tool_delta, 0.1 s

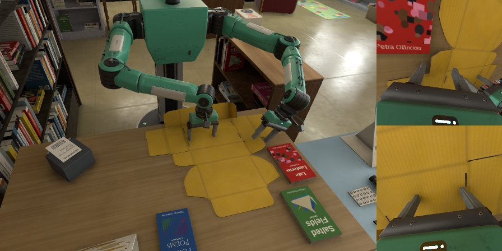R 77 735 743, 0 100 0, -97 0 -24, 100. L 322 707 707, -46 88 -11, -86 -47 -22, 64. Base. Camera 750, 2 67 74, 100 -3 0

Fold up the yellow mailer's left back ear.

R499502521500499500501 L501495514496500500500 B500500500
